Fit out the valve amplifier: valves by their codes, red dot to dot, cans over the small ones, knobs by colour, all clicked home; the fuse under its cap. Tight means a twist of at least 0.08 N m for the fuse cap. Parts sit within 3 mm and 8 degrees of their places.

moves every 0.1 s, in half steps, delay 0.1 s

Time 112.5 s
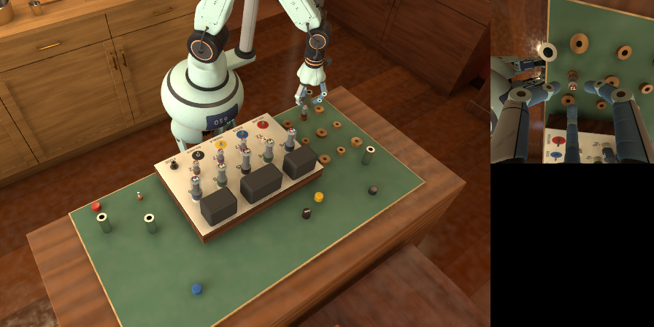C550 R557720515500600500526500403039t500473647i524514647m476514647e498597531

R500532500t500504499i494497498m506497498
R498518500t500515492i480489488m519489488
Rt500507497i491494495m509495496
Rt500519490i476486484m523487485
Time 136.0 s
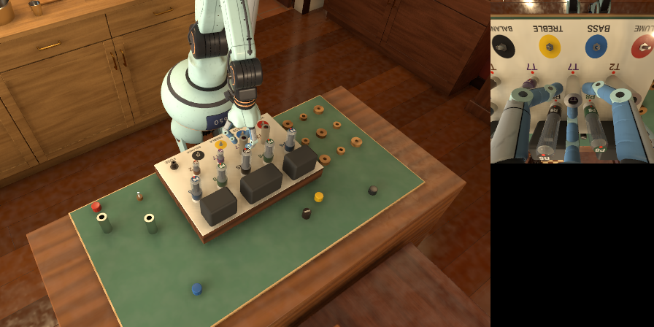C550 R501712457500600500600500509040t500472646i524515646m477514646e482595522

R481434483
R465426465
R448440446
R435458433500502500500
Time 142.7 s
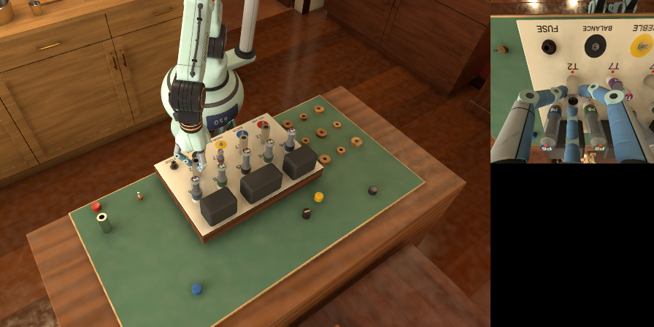C550 R467712433500600500600500508019t500484645i515510645m485509645e475601505

R500532500t500531479i463478467m538478466
R500532500
R500532500
hold
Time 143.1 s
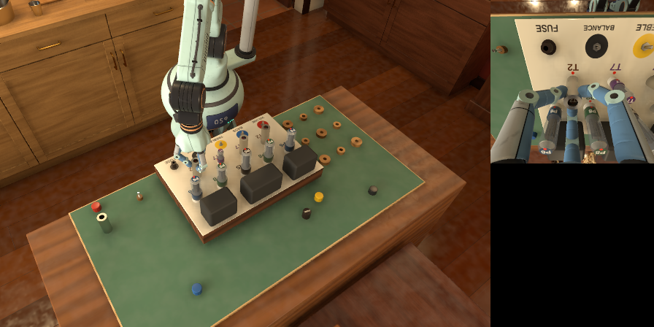C550 R466713433500600499600501508019t500484644i515509643m485509644e475602505

hold
R500512500
R500494500
R500494500
hold
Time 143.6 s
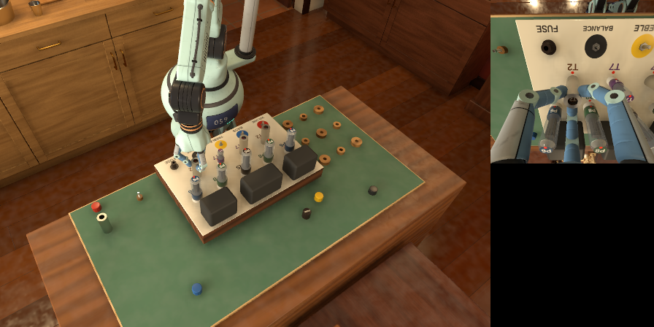C550 R466712433500600500600500508019t500483645i515509644m485509645e475602505

hold
R500498500t500517491i478487487m522487486
R500502500t500501500i499500500m501500500
Rt500498500i501501500m499501500
Rt500496500i503502500m497502500
R500502500t500489500i509505500m491505500
R500496500t500486501i513507501m488507501
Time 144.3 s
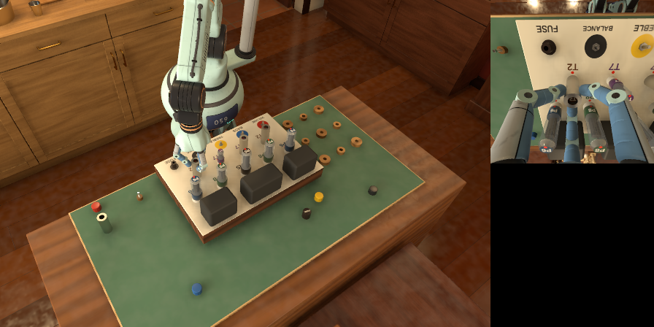C550 R467712433500600500600500508025t500480645i518511645m482510645e475601505

R500476500t500490501i509505501m491505501
R496454496
R475442484i501500501
R449446468
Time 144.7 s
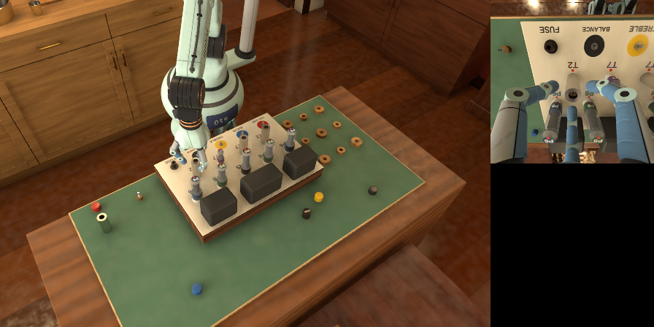C550 R466707433500600500600500508049t500468646i528517646m472516646e475600507

R428474455
R418502448
R414518444
R416522446
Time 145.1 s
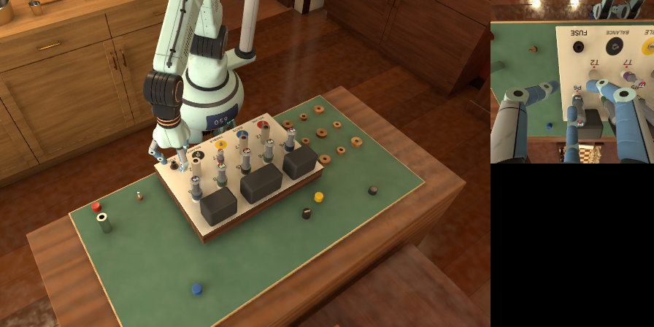C550 R452701424500600500600500508049t500467646i529517647m472516646e469603501

R416524446
R416524446
R416524446
R414524446
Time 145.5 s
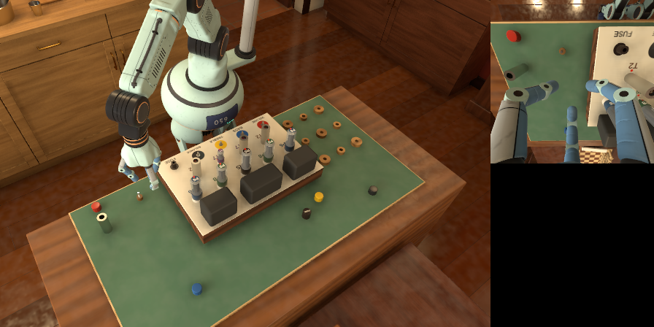C550 R434706412500600500600500508049t500467646i529516647m472516646e460613489

R416524446
R418526448
R424528452
R435528459
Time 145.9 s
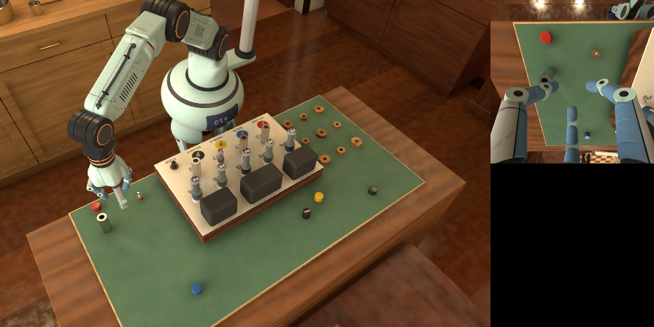C550 R415711401500600500600500508049t500467646i529516647m472516646e448627477

R454526469
R475520484
R492510495
R498504498
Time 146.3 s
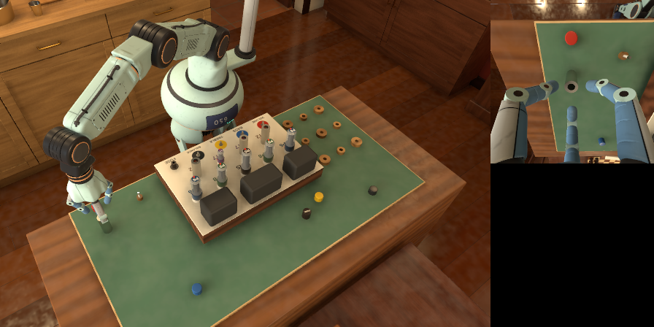C550 R404716394500600500600500508049t500467646i529516647m472516646e441640471

hold
hold
hold
R502526500t500506500i495497500m504498500
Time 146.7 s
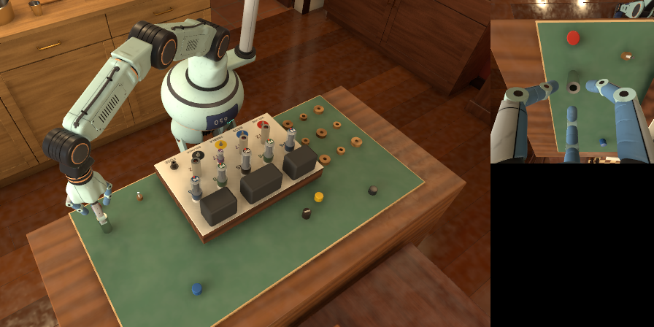C550 R404717394500600500600500508049t500467646i529516647m472516646e441640471

R502550500t500512500i489494500m510495500
R500550498500498500500t500512500i489494500m510495500
R500532500t500511500i489494500m510494500
R500518502t500505500i495497500m504497500
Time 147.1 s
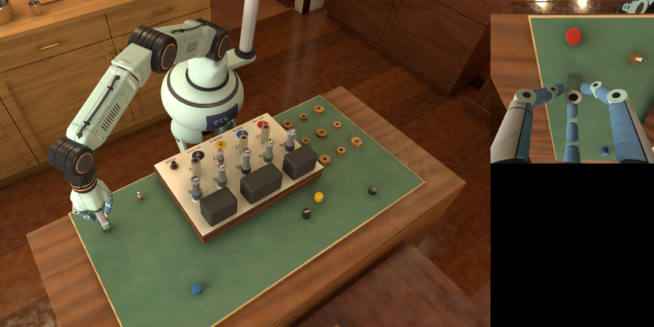C550 R404725393500600500600500509028t500479647i519511647m480512646e440642470

Rt500504500i496498500m501499500
Rt500512494i485491491m515491492
Rt500523486i472484479m528484480
Rt500526484i468481475m532482476
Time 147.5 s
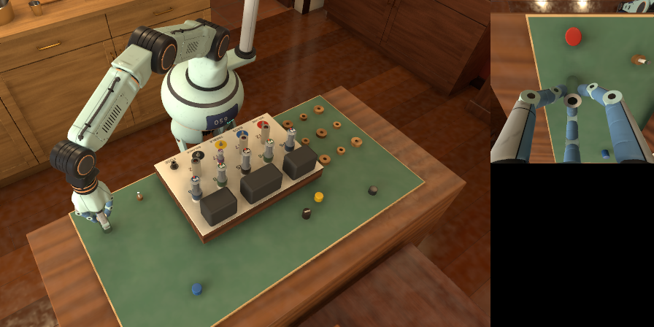C550 R404727394500600500600500509021t500483646i515509647m483510646e440643470

R500496500t500519489i475485483m526485483
R502476502t500518490i477485484m524486485
R508452505m525486484
R529436518t500519489i476485483
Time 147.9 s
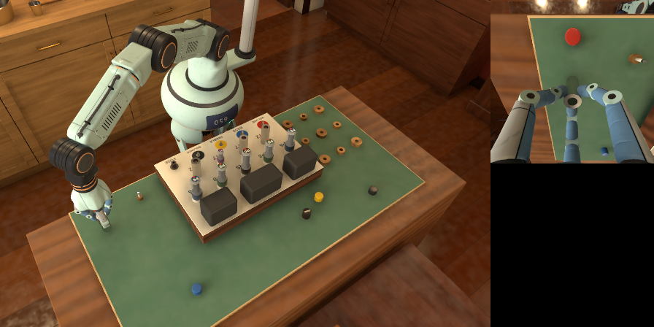C550 R404723394500600500600501509020t500483646i515509646m483510646e441642470

R551428532m526486483
R567434543t500521488i474484481m528485482
R574448549i473484480m528485481
R578456550t500524485i470482476m531482477
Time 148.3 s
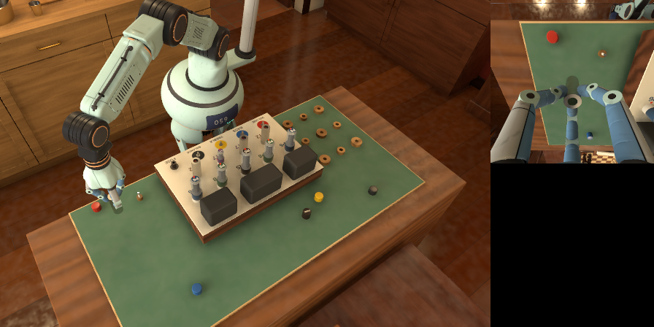C550 R416709401499600499600501509020t500483646i515509646m483510646e448627477

R580458552t500527483i467480472m534481473
R582462554t500528481i466479470m536480471
R582466554t500528481i465479469m536480470
R582466554
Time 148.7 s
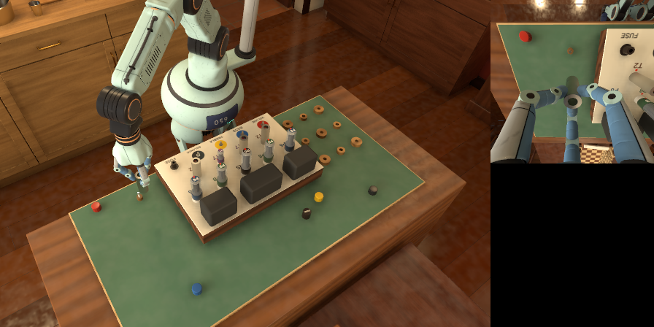C550 R434701413499600499600501509019t500484645i515509646m483510645e460612490

R582468554t500529481i464478468m537479469
R582472554t500529480i463478466m538478467
R582476554502500500500i463477466
R582478554
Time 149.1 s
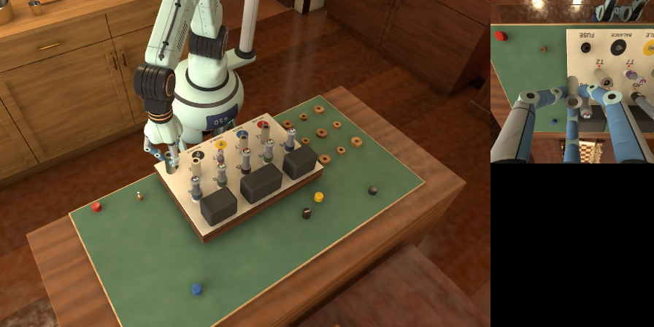C550 R452694425499600499600501509019t500484645i514509646m483510645e469602503

R584480554
R584484556
R584488554
R580498550
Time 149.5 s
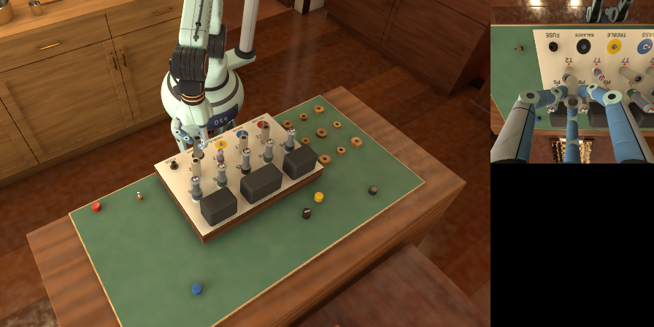C550 R471690438499600499600501509019t500484645i515509646m483510645e476596517

R567510543
R544520529
R521522512
R506516504t500527483i465479469m536479470
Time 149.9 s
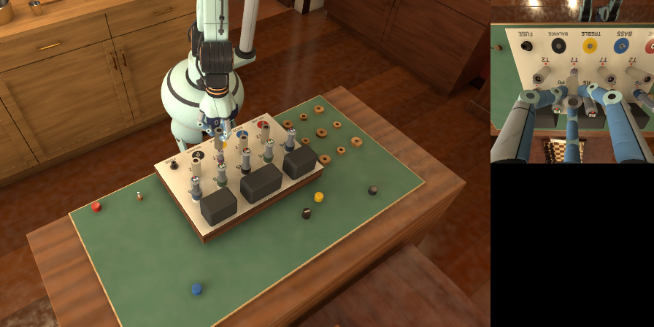C550 R483693446499600499600501509019t500484645i515509646m483510645e478594524

Rt500522487i470482477m531483477
Rt500521488i472483479m529484479
hold
Rm530484479
hold
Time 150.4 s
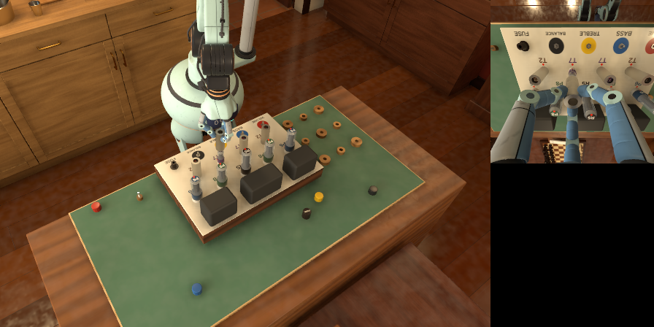C550 R484694446499600500600501509019t500484645i515509646m483510646e478594524

hold
R500508500
R502516500
R502530502
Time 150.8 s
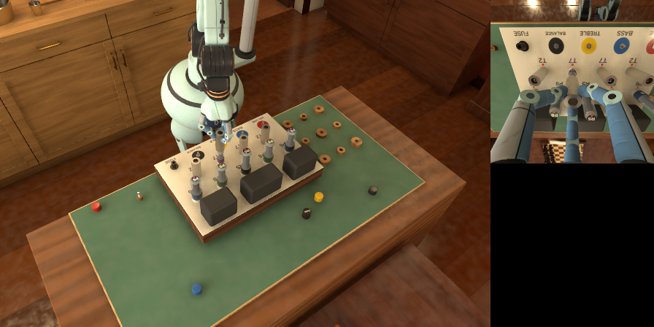C550 R484695446499600500600501509019t500484645i515509646m483510646e478594524

R500540502
R500544500
R500548500
R498546500
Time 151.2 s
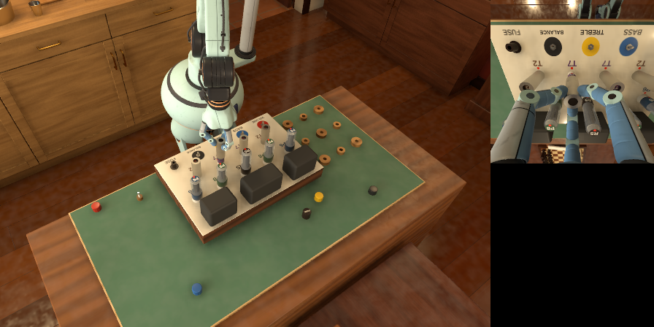C550 R484704446499600500600501509019t500484645i515509646m483510646e479596520

R498546500
R500540500
R500536502t499521489m529484479
R500528502t500523486i470482477m530482479
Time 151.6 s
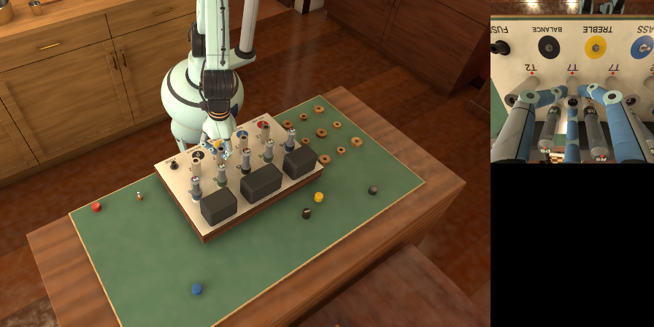C550 R484712446499600500600501509019t500484645i515509646m484510645e480597515

R500532500t500527482i466480471m534480473
R500530500t500531479i463479467m537478468
Rt500533477i462478465m538477466
hold
Rt500532478
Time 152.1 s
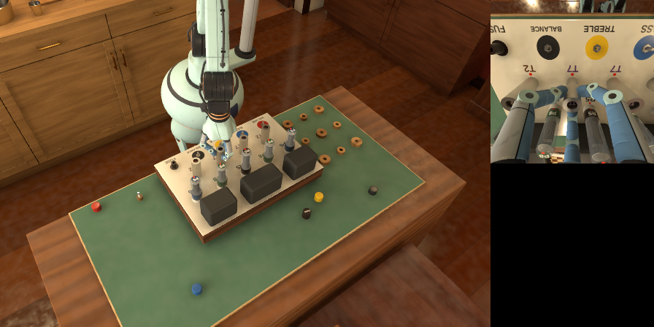C550 R484714446499600499600501509019t500484645i514508644m484510644e480598514

R500520502
R500508502
R500496500
R500494500
hold
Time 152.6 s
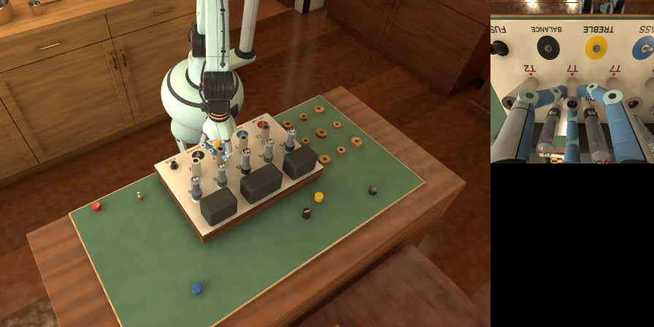C550 R484714446499600500600501509019t500483645i514508645m484510645e480598514

hold
R500498500t500518491i477487486m522487487
R500502500t500500499i499500500m501500500
Rt500498500i501501500m499501500
Rt500496500i503502500m497502500
R500502500t500490500i510506500m491505500
R500496500t500487501i513507501m489506501
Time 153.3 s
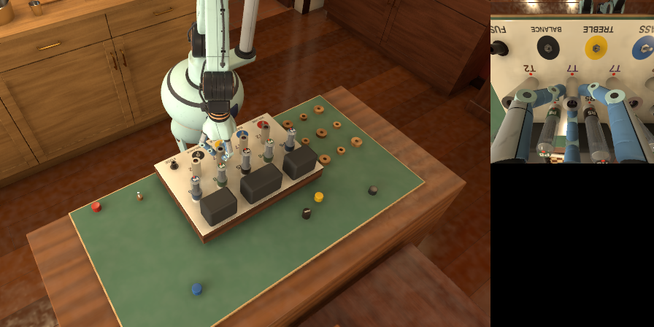C550 R484714446499600500600501509026t500479645i517510645m481511645e480598514

R500474500t500491501i510506501m492504501
R502450500i504503501m497502501
R516428499
R534416497t500499500
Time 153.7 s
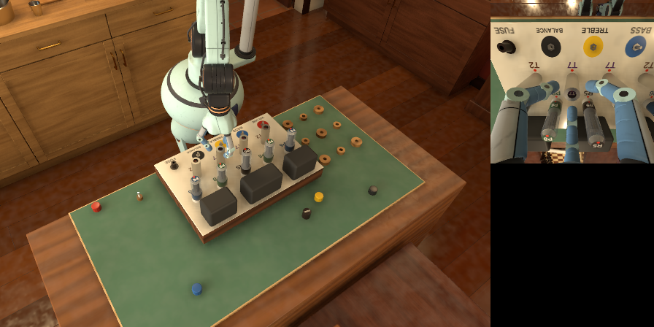C550 R485706446499600500600501509048t500469646i528516646m472516646e479596517

R560432493500500500500
R585454489
R599478488
R603494488500500498500
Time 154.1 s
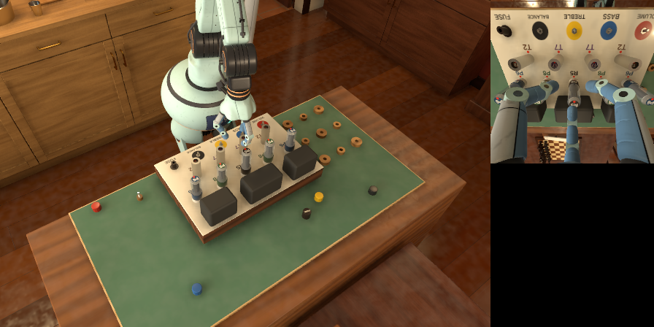C550 R499693444499600499600501509049t500468646i528516647m472516647e481595522

R603502488
R603506488
R603510488
R603514488
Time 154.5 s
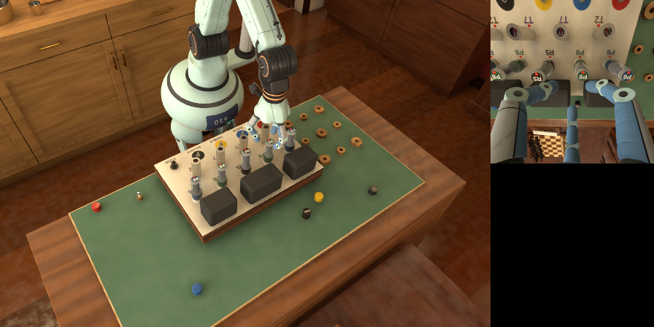C550 R522693442499600499600501509049t500468646i528516647m472516647e487598516

R601518488498500498500
R601522488
R599526488
R599530488500500496500
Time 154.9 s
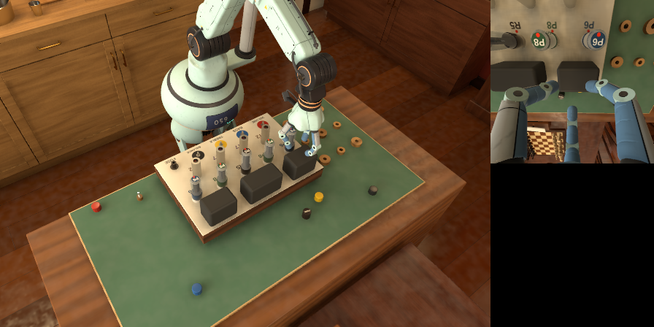C550 R545697439499600499600501509049t500468646i528516647m472516647e497604508

R597532489
R595534489498500498500
R595538489
R595540489
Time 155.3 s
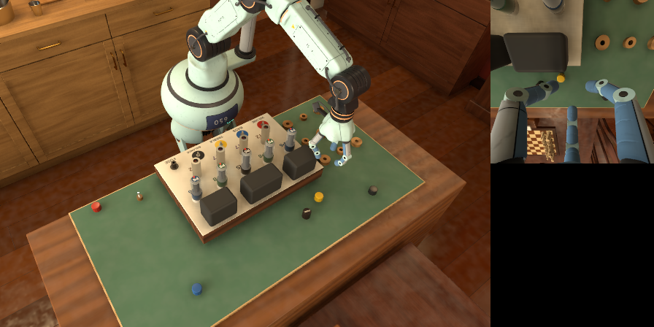C550 R567704437500600498600500509049t500468646i528516647m472516647e510615500

R595544489
R593548489
R591550489498500496500
R589554489
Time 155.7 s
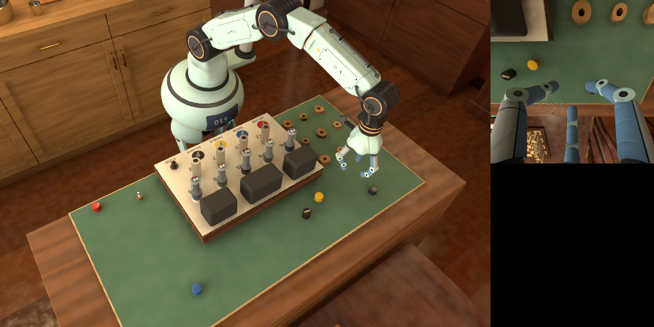C550 R587714434500600498600500509049t500468646i528516647m472516647e524631494

R575556490
R562558491
R538546493
R516532497
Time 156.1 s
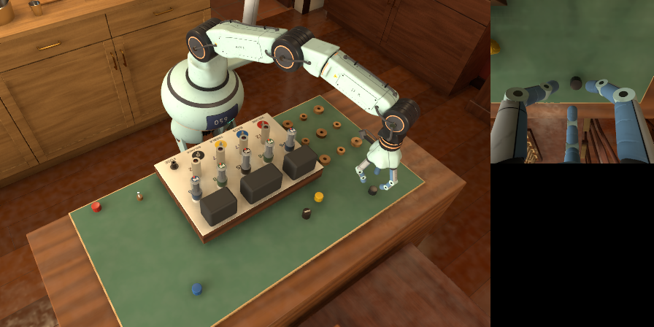C550 R603726432501600498600499508049t500468646i528516647m472516647e536653490

R504514500
R502504500
hold
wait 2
R500522498t500511500i490494500m510494500
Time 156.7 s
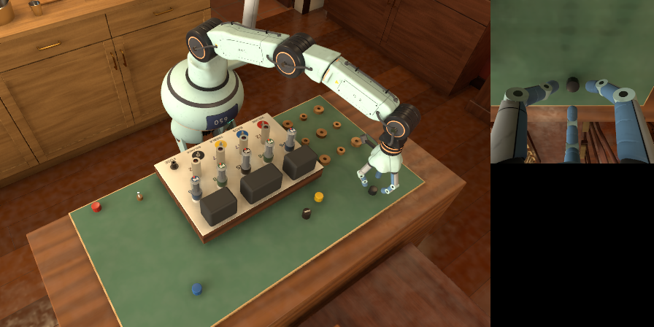C550 R604729432502600497600499509049t500468646i528516647m472516647e537657490

R500544498
R500546500t500511500i489493500m511494500
R500530500t500502500i497498499m503498499
R500516500t500508497i489493495m511493495
